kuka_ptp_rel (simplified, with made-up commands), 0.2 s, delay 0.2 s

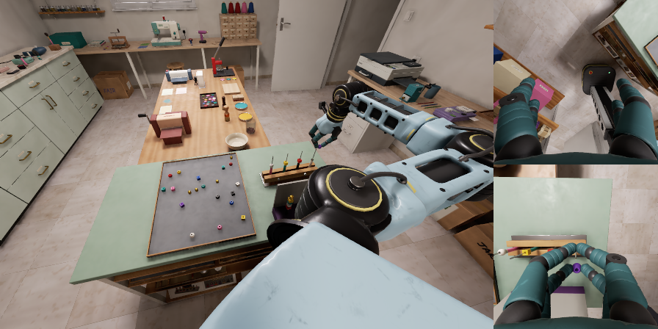R joints 91 133 -93 100 -93 74 -81, 191 -682 180, 19 -17 -97, -66 -75 0, 0, tips 19 -5 131, 19 8 130, -19 15 131, -19 -12 131. L joints 123 70 -96 109 -71 110 -49, 402 318 359, 0 0 -100, 0 -100 0, 112, tips 19 66 131, 19 -66 131, -19 -66 131, -19 66 131. Torso joints 738. Base. Head -54 46. Camera 98 -66 620, 40 -57 -72, -81 -58 0

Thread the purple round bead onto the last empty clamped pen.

R: PTP_REL {A1 0.04, A2 -1.13, A3 -0.32, A4 -1.20, A5 -0.01, A6 -0.29, A7 -0.06}
